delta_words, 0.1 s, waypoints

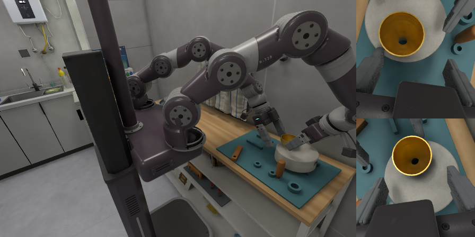R 412 409 520, -19 83 53, 94 0 33, 91. L 355 427 578, 32 82 -46, -82 0 -57, 91. Base. Camera 529, -5 45 89, 99 11 0

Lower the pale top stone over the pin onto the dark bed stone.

R right 21 down 13 near 61 tipaway 1 cw 4 open 1 L near 1 tipaway 0 B500500500
